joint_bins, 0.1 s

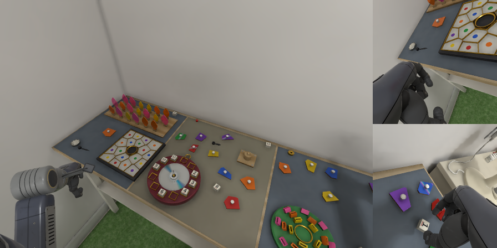R joints 71 56 -62 69 13 -84 65, 461 -637 832, 0 0 -100, 15 -99 0, 19, tips 15 23 124, 15 71 125, 6 43 74, -10 40 66, -22 39 59. L joints 101 17 -67 114 16 -83 5, 385 413 839, 0 0 -100, -86 -50 0, 25, tips 16 -19 106, 16 -75 107, 6 -44 74, -10 -40 66, -21 -39 60. Torso joints 542. Base. Camera 116 -15 1413, 74 12 -66, 14 -99 -2

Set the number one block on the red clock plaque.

128 126 128 126 127 130 129 52 128 128 128 128 128 128 128 128 128 128 128 128 128 128 128 128 128 128 128 128 128 128 68 128 128 128 128 128 128 128 128 128 128 128 128 128 128 128 128 128 128 128
